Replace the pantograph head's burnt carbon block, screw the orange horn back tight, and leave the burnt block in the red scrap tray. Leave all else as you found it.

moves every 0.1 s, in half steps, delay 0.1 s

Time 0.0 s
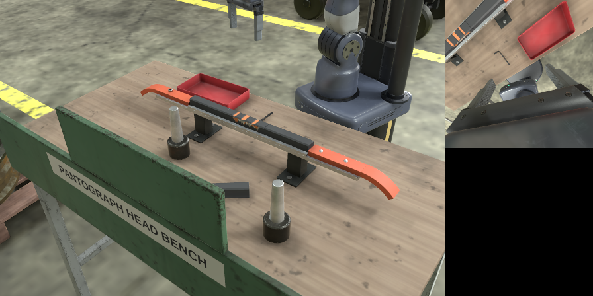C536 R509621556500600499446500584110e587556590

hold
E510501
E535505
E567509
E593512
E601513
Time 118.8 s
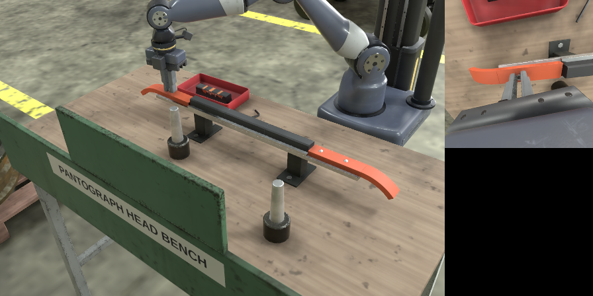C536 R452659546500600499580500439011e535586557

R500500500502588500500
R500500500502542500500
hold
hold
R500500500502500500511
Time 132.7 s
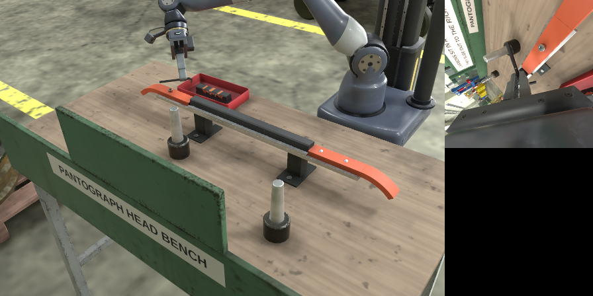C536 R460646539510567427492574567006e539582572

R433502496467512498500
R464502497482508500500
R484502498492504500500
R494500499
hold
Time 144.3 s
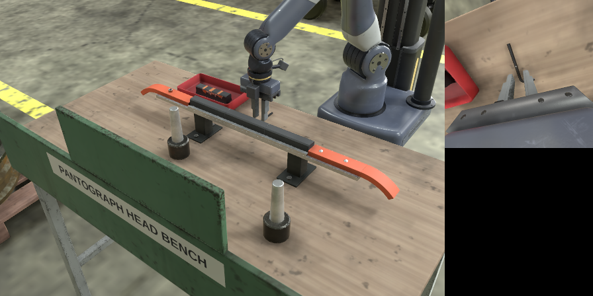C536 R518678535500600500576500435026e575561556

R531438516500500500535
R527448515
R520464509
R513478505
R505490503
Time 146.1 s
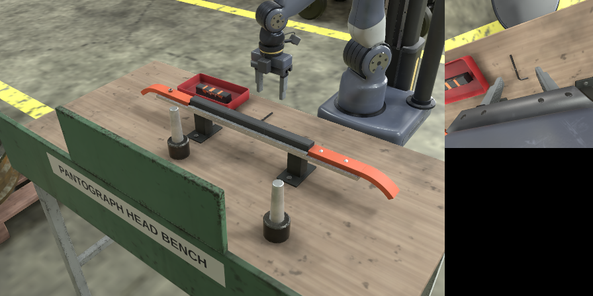C536 R526662539500600500576500435070e593557562

hold
hold
hold
hold
hold
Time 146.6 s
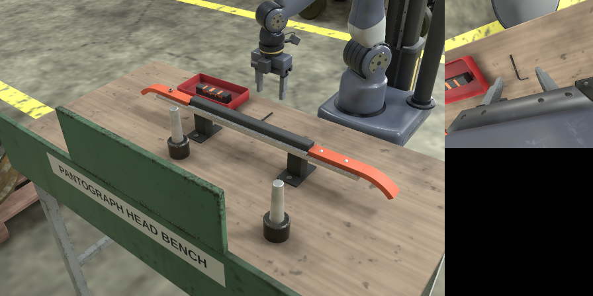C536 R526662539500600500576500435070e593557562

done
